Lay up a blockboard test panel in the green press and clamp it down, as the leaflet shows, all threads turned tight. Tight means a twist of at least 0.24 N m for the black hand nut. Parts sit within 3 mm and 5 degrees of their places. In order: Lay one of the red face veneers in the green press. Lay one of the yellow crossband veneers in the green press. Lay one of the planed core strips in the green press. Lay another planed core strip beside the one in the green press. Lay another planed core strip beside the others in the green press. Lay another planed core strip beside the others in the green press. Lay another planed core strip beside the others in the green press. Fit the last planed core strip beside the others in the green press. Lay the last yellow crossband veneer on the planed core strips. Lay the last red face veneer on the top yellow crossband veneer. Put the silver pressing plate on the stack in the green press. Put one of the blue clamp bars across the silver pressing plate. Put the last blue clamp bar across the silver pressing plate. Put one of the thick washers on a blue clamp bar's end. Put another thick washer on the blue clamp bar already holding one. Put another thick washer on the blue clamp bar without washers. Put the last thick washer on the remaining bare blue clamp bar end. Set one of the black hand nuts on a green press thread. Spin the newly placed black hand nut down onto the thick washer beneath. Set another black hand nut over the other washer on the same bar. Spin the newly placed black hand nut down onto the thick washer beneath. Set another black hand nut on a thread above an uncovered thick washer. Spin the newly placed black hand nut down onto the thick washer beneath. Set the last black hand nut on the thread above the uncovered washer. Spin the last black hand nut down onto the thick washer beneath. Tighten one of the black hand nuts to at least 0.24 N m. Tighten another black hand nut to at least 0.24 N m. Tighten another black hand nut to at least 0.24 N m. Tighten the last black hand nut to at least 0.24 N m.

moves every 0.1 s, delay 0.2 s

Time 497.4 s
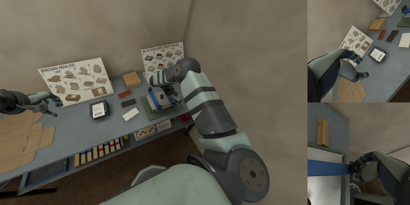C553 R539647359499600500597501474027t509521604i521562605m505560605r491536546e529553322 L403586303500600500523500403036t512485604i520437605m506437605r492466555e395523213 E477553

R501499499500498500500t501498500i500503500m500503500
R501499499t502493500i500506500m500506500r500499502
Rt503490500i499506500m500507500r500498505
Rt502493500m500504500r500498506
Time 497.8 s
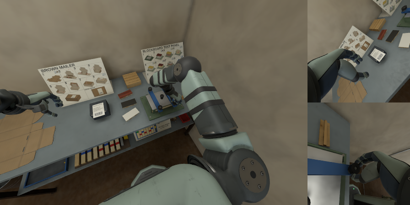C553 R539647359500600500597500477031t510519604i521564605m505562605r491536547e530552322 L403586303500600500523500403036t512485604i520437605m506437605r492466555e395523213 E477553

Rt501497500i499501500m500501500r500499505
R501498499t501500500i500499500r500500504
R501490499500498500500i500498500
R501483498500494500500t501499500i500499500m500501500
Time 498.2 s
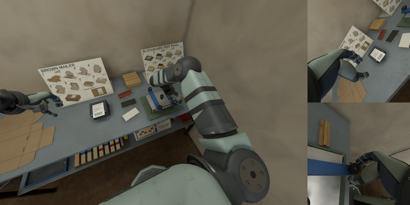C553 R539647359500600500597500477044t512512604i520569605m505567605r491534553e530552322 L403586303500600500523500403036t512485604i520437605m506437605r492466555e395523213 E477553

R501485498500483500500t500499500r500500501
R500490499500474500500
R500492500500470500500
R499493500500469500500
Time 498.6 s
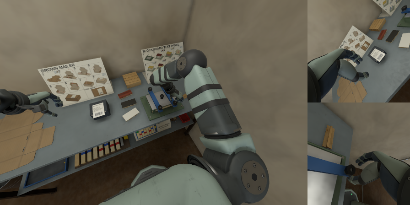C553 R539641359500600500600500496044t513511604i520567605m505568605r491534555e531546320 L403586303500600500523500403036t512485604i520437605m506437605r492466555e395523212 E477553

R499495501500469500500
R499496501500469500500
R498496501500469500500
R498495501500469500500
